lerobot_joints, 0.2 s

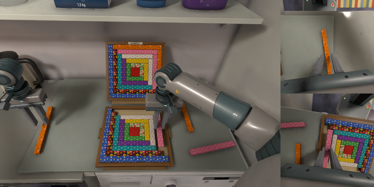R joints 80 51 -82 107 -96 92 -133, 584 -290 920, -1 0 -100, -15 99 0, 21. L joints 82 45 -87 118 84 -90 -90, 529 208 916, 0 0 -100, -29 96 0, 33. Torso joints 706. Base. Camera 174 -250 1492, 71 8 -70, 13 -99 2
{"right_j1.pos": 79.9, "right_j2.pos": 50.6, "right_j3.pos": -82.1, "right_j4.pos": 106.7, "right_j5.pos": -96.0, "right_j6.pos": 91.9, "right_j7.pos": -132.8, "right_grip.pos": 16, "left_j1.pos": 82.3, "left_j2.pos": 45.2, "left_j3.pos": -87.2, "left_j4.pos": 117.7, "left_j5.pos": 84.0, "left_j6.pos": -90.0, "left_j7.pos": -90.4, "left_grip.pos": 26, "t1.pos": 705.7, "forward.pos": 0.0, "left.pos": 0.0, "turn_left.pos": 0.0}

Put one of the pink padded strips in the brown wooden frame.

{"right_j1.pos": 79.0, "right_j2.pos": 50.6, "right_j3.pos": -82.5, "right_j4.pos": 106.8, "right_j5.pos": -97.0, "right_j6.pos": 90.9, "right_j7.pos": -133.1, "right_grip.pos": 8, "left_j1.pos": 82.3, "left_j2.pos": 45.2, "left_j3.pos": -87.2, "left_j4.pos": 117.7, "left_j5.pos": 84.0, "left_j6.pos": -90.0, "left_j7.pos": -90.4, "left_grip.pos": 26, "t1.pos": 705.7, "forward.pos": 0.1, "left.pos": 0.0, "turn_left.pos": 0.0}
